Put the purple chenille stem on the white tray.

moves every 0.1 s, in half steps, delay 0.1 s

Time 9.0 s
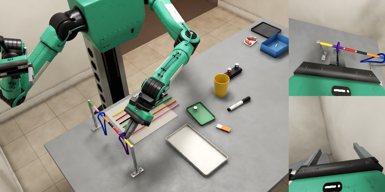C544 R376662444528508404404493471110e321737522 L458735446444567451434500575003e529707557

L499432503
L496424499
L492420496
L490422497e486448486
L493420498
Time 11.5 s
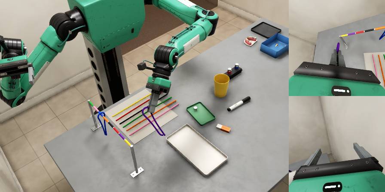C544 R376662444528508404404493471110e321737522 L488713453469568433462555574003e553691569

L550548516489508468500
L548548515491508467500
L546548516491508467500
L546550518493508468500
L544552516495508468500e514506514
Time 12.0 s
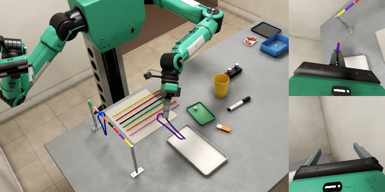C544 R376662444528508404404493471110e321737522 L501727457485569429487570570003e560693575

L544552516494510466500e513498512
L541552515496510465500
L541554515499508466500
L539556514501508466500
L537556515501510466500
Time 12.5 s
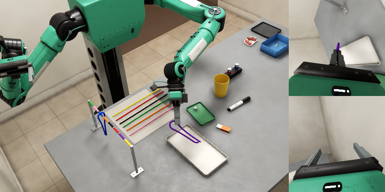C544 R376662444528508404404493471110e321737522 L512743460501569428517571568003e562695578

L535558515503510467500e497504497
L534558513503508467500e494504494
L529550511505508471500e494504494
L523542511506506475500
L518530509504504482500
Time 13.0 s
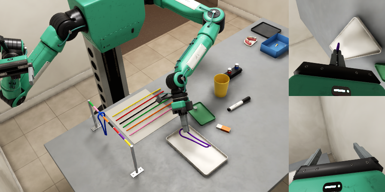C544 R376662444528508404404493471110e321737522 L520757463515569429542560568003e562696577

L513522508502504489500
L508512506502502493500
hold
hold
hold
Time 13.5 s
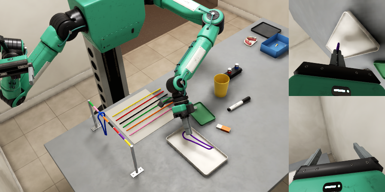C544 R376662444528508404404493471110e321737522 L522761463518569430546557568003e561697577

hold
L501510497
L502522493501500502500
L500532494503500501500
L501534496e486512490
L500530500e489510493
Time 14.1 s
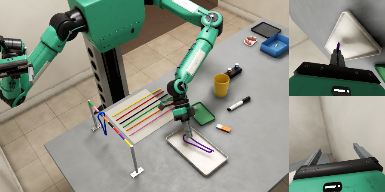C544 R376662444528508404404493471110e321737522 L522766461518570431546556569003e559700575

L501518504501498502500e492512494
L501508504
L501500502500500500500
hold
hold
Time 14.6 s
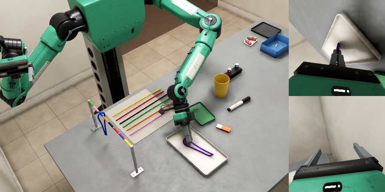C544 R376662444528508404404493471110e321737522 L522770461518571432545556570003e558702575

L501496502500500500514
hold
hold
L499498504
L499496504500500500503
L498490511
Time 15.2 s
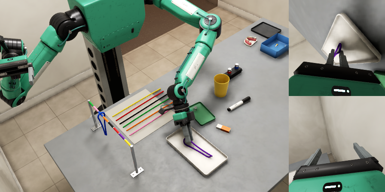C544 R376662444528508404404493471110e321737522 L522770461518571432545556570020e558702575

L497478520500500500515
L494464532
L491452539500500500525
L489436546e526462520
L488420551500500500529e526450520
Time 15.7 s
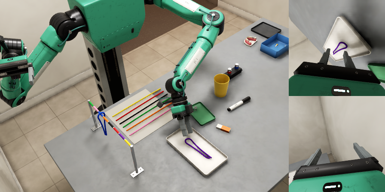C544 R376662444528508404404493471110e321737522 L520762469518571432545556570060e564696580

L488412549e524446521
L488414544500500500529e519448519
L490428533
L495446521
L498470511
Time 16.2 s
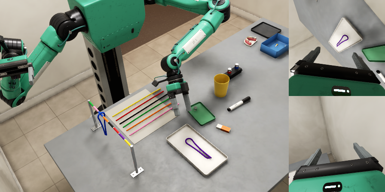C544 R376662444528508404404493471110e321737522 L517740479518570431546556569110e569684585

hold
hold
hold
hold
hold
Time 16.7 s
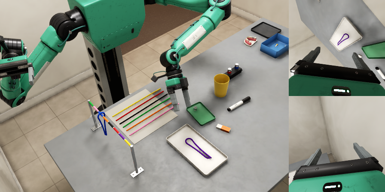C544 R376662444528508404404493471110e321737522 L517738480518571432545556570110e570683586

hold
hold
hold
hold
